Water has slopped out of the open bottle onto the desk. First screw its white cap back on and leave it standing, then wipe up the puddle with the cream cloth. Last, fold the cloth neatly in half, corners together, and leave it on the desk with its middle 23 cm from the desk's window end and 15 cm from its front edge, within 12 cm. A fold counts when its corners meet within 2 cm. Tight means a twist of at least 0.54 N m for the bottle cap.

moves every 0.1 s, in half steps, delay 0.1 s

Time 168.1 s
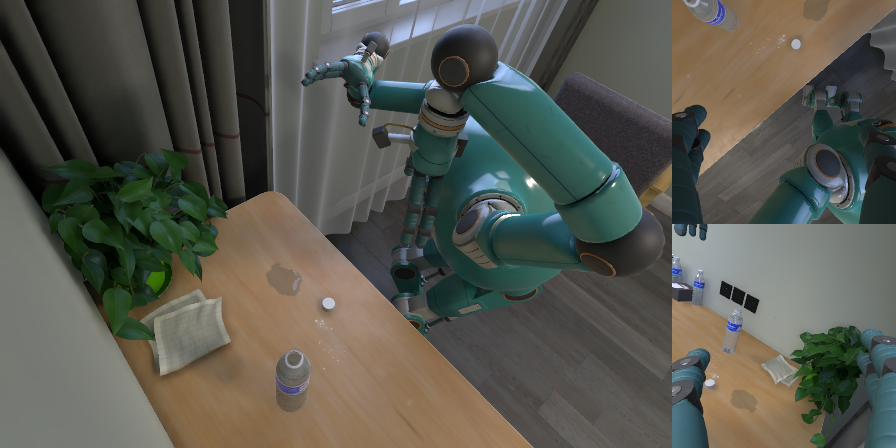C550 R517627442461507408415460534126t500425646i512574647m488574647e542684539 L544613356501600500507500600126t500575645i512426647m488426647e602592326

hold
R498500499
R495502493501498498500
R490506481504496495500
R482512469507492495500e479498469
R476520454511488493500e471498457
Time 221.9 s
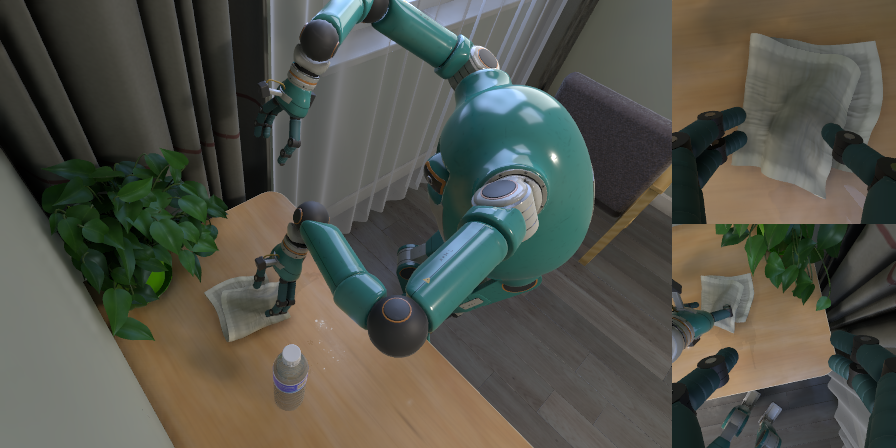C550 R484646422464591478448500585080t500451645i512548647m488547647e532600504 L485712364463587469447508585065t500542645i512460646m488460646e542643318

L500526500
hold
L500504500
hold
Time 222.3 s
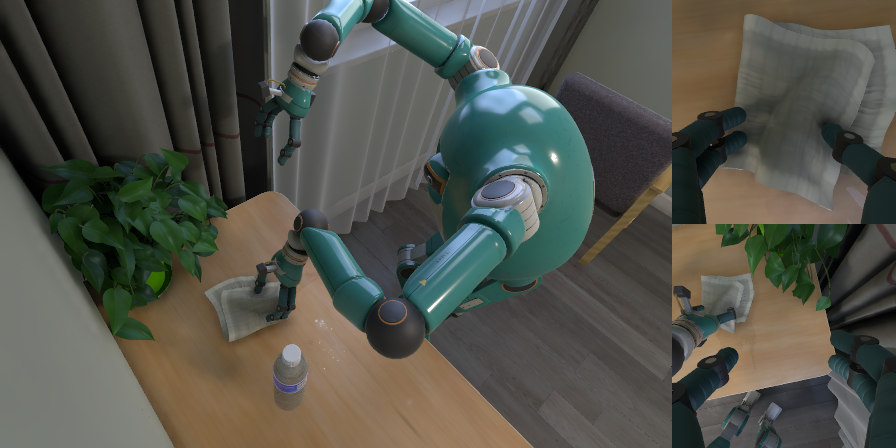C550 R484646422464591478448500585080t500451645i512548647m488547647e532600504 L485717364462587469447508585065t500542645i512460646m488459646e542646319

hold
L501506498t500504501i500496500m500495501
L501508498t500513500i500488500m500486500
L500508500t500516500i500489500m500484500
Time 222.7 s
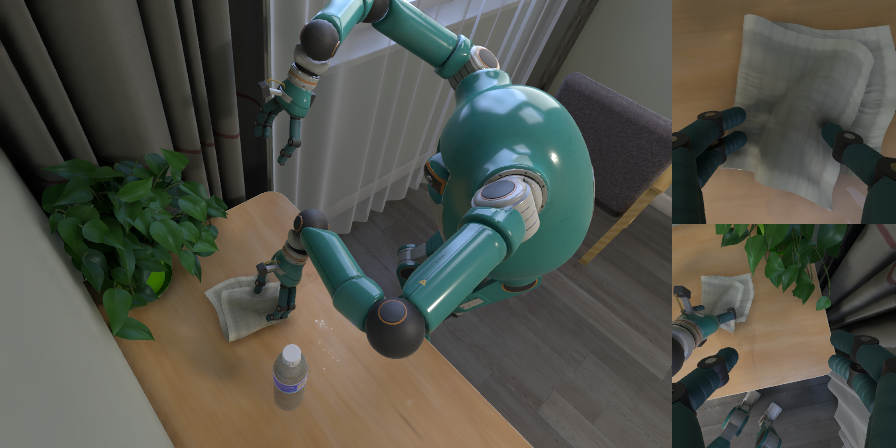C550 R484646422464591478448500585080t500451645i512548647m488547647e532600504 L485717364462587469447508585066t500542645i512459647m488459646e542646319

L499508502500500497500t500515500m500484500
L498508506t500511499m500487499
L501508511t500508499
L512508520
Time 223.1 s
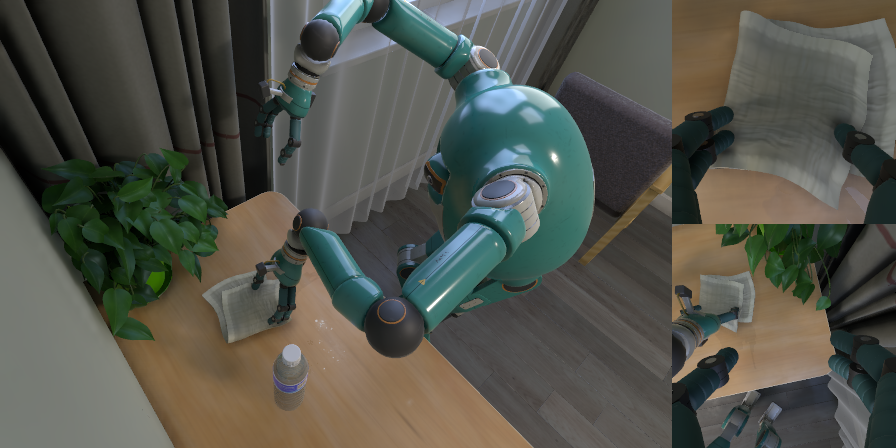C550 R484646422464591478448500585080t500451645i512548647m488547647e532600504 L485717365463587469447508585089t500553646i512449647m488447647e541646320

L525508529
L534508537m500496500
L539508541m500498500
L542508544t500497501i500502501m500502501
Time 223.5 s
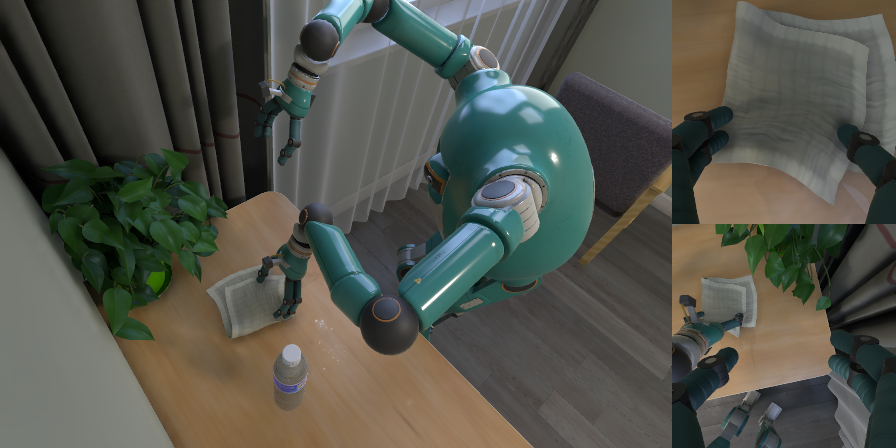C550 R484646422464591478448500585080t500451645i512548647m488547647e532600504 L488717369462587469447507584093t500556645i512448647m488443646e540648322

L542508544t500490501i500506500m500508501
L542508544t500483500i500510500m500513501
L540504539t500480500i500514500m500517501
L528486526t500486500i500509500m500513501
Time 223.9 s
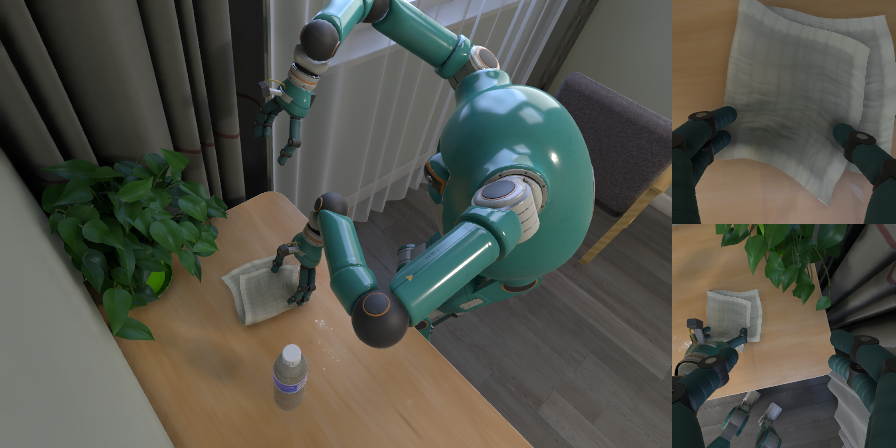C550 R484646422464591478448500585080t500451645i512548647m488547647e532600504 L496717379462587469447507584083t500550646i512453647m488446647e537652326

L514466512498504496500t500494500m500507500e490478505
L500454503501522493500
L493452499502544488500t500507500i500496500
L487458497502560486500t500515500i500487500m500491500
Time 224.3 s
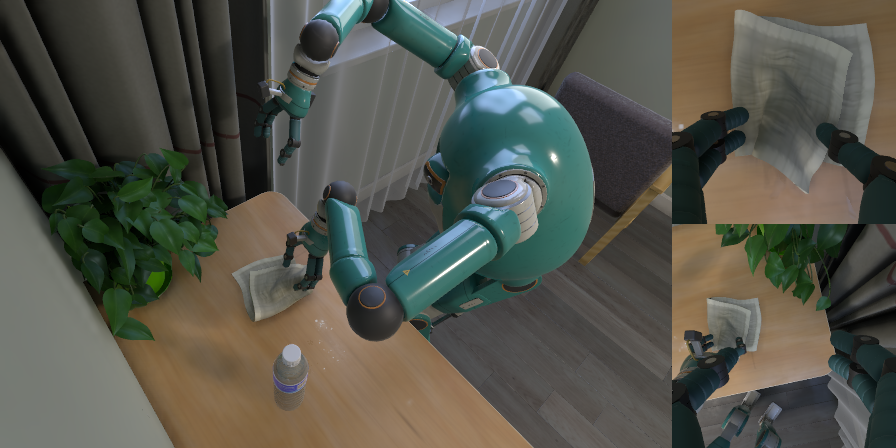C550 R484646422464591478448500585080t500451645i512548647m488547647e532600504 L500711383463588471453509588060t500537646i512462647m488458647e535648326

L484464497502568486500t500515500i500486500m500490500
L486470498503572490500
L486472498504574495500
L486474498503574500500
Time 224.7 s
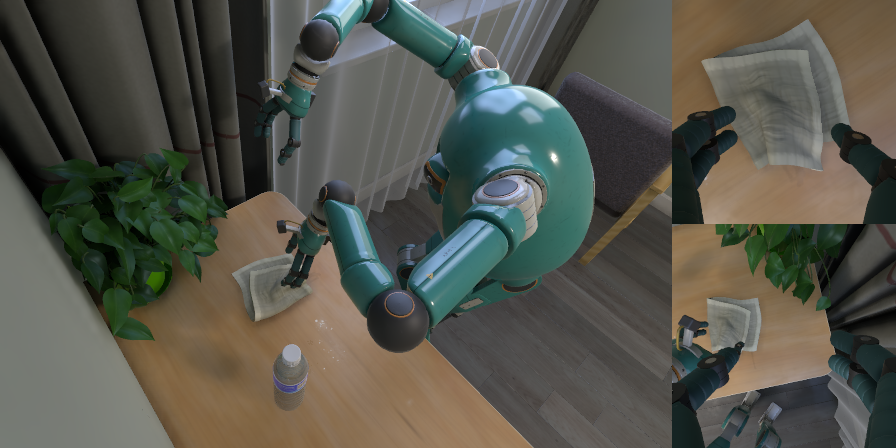C550 R484646422464591478448500585080t500451645i512548647m488547647e532600504 L497703383463592491500510600085t500552646i512449647m488449647e542638318

L484474497503572503500
L484474497502570507500
L487476497502566510500
L490482497502552510500e527474484
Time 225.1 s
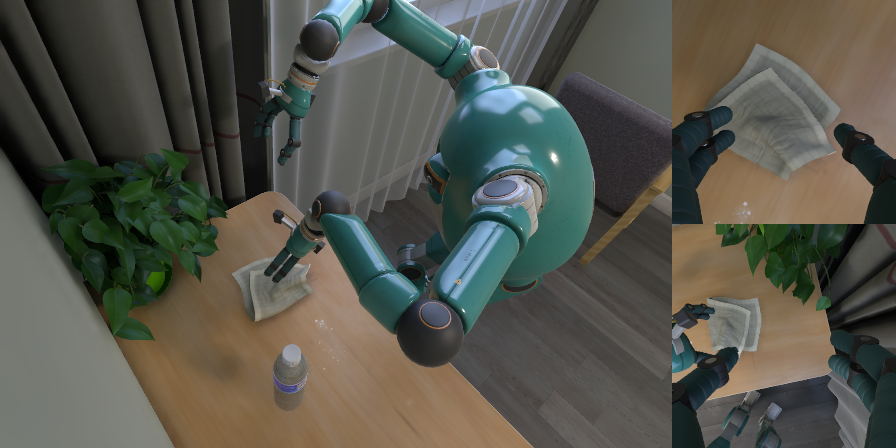C550 R484646422464591478448500585080t500451645i512548647m488547647e532600504 L494698383463592511545507589088t500553646i512448647m488448647e551631310

Re502498501 L493488499501534508500
L496492499499518504500
hold
hold
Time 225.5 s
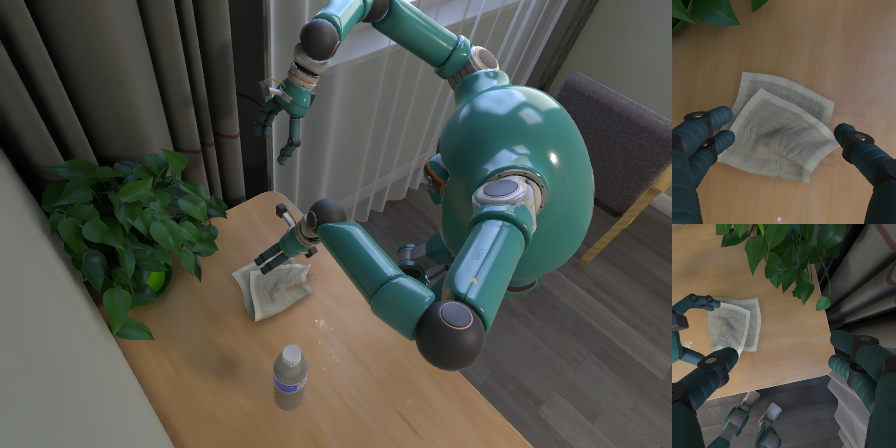C550 R484645422464591478448500585080t500451645i512548647m488547647e533599504 L492694383463590525572511569088t500553646i512448647m488448647e556627308

hold
hold
hold
L502500501
